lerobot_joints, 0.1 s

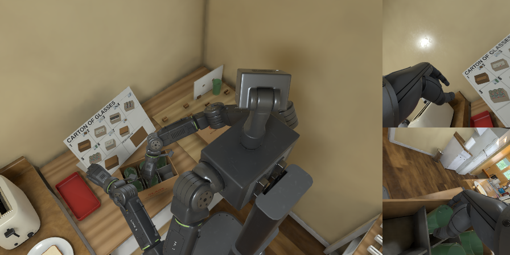R joints 54 -6 -89 62 89 -55 -63, 379 188 962, 2 1 -100, -49 87 0, 35, tips 12 5 104, 13 69 106, 6 37 53, -9 35 48, -18 35 43. L joints -23 31 16 130 -3 -33 37, 473 378 1157, 69 14 -71, -69 -15 -71, 9, tips 13 -24 104, 13 -55 105, 6 -37 62, -9 -34 56, -18 -33 50. Torso joints 933. Base. Camera -174 449 2173, 44 -40 -81, -67 -74 0
{"right_j1.pos": 54.4, "right_j2.pos": -5.6, "right_j3.pos": -88.9, "right_j4.pos": 61.6, "right_j5.pos": 88.8, "right_j6.pos": -55.2, "right_j7.pos": -62.6, "right_grip.pos": 44, "right_thumb_x.pos": 12.3, "right_thumb_y.pos": 5.3, "right_thumb_z.pos": 104.5, "right_index_x.pos": 12.6, "right_index_y.pos": 69.0, "right_index_z.pos": 105.6, "right_middle_x.pos": 5.5, "right_middle_y.pos": 37.3, "right_middle_z.pos": 52.9, "right_ring_x.pos": -8.7, "right_ring_y.pos": 34.9, "right_ring_z.pos": 47.6, "right_little_x.pos": -18.3, "right_little_y.pos": 35.1, "right_little_z.pos": 43.2, "left_j1.pos": -22.5, "left_j2.pos": 30.8, "left_j3.pos": 16.2, "left_j4.pos": 129.6, "left_j5.pos": -2.6, "left_j6.pos": -33.3, "left_j7.pos": 37.0, "left_grip.pos": 11, "left_thumb_x.pos": 12.8, "left_thumb_y.pos": -24.3, "left_thumb_z.pos": 104.2, "left_index_x.pos": 13.0, "left_index_y.pos": -54.7, "left_index_z.pos": 105.0, "left_middle_x.pos": 5.5, "left_middle_y.pos": -36.7, "left_middle_z.pos": 62.4, "left_ring_x.pos": -8.7, "left_ring_y.pos": -33.6, "left_ring_z.pos": 55.6, "left_little_x.pos": -17.8, "left_little_y.pos": -33.1, "left_little_z.pos": 49.8, "t1.pos": 932.6, "forward.pos": 0.0, "left.pos": 0.0, "turn_left.pos": 0.0}

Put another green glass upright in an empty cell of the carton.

{"right_j1.pos": 54.2, "right_j2.pos": -5.8, "right_j3.pos": -89.3, "right_j4.pos": 61.0, "right_j5.pos": 89.0, "right_j6.pos": -54.6, "right_j7.pos": -63.2, "right_grip.pos": 25, "right_thumb_x.pos": 13.5, "right_thumb_y.pos": 19.1, "right_thumb_z.pos": 103.7, "right_index_x.pos": 13.7, "right_index_y.pos": 54.7, "right_index_z.pos": 103.4, "right_middle_x.pos": 5.6, "right_middle_y.pos": 37.4, "right_middle_z.pos": 52.9, "right_ring_x.pos": -8.9, "right_ring_y.pos": 35.1, "right_ring_z.pos": 47.4, "right_little_x.pos": -17.8, "right_little_y.pos": 34.3, "right_little_z.pos": 43.7, "left_j1.pos": -22.6, "left_j2.pos": 30.7, "left_j3.pos": 16.2, "left_j4.pos": 129.5, "left_j5.pos": -2.7, "left_j6.pos": -33.2, "left_j7.pos": 37.0, "left_grip.pos": 11, "left_thumb_x.pos": 12.8, "left_thumb_y.pos": -24.5, "left_thumb_z.pos": 104.2, "left_index_x.pos": 12.7, "left_index_y.pos": -54.8, "left_index_z.pos": 105.0, "left_middle_x.pos": 5.5, "left_middle_y.pos": -36.8, "left_middle_z.pos": 62.6, "left_ring_x.pos": -8.7, "left_ring_y.pos": -33.5, "left_ring_z.pos": 55.6, "left_little_x.pos": -18.3, "left_little_y.pos": -33.1, "left_little_z.pos": 49.0, "t1.pos": 933.4, "forward.pos": 0.0, "left.pos": 0.0, "turn_left.pos": 0.0}
